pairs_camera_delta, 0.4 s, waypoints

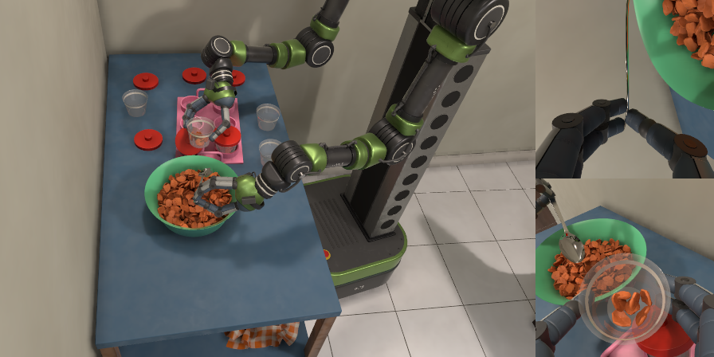R -186 -134 1316, -45 89 -10, -87 -42 25, 62, tips 0 -40 145, 12 40 146, -12 39 146. L -160 46 1117, -99 10 3, 10 90 43, 0, tips 0 9 144, 12 -5 146, -12 -6 146. Base. Camera 1839, 11 -66 -75

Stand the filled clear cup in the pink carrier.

R: position x=-21 y=-58 z=+9 rotation rx=+1.0 ry=+6.6 rz=+5.5 grip=-15 thumb thumb_x=+0 thumb_y=+10 thumb_z=-1 index index_x=+0 index_y=-8 index_z=-1 middle middle_x=+0 middle_y=-7 middle_z=-1 | L: position x=+0 y=+0 z=+0 rotation rx=-0.1 ry=+0.2 rz=-0.1 thumb thumb_x=+0 thumb_y=-25 thumb_z=-15 index index_x=+0 index_y=+20 index_z=-11 middle middle_x=+0 middle_y=+24 middle_z=-14 | base forward=+0 left=+0 turn_left=+0.0
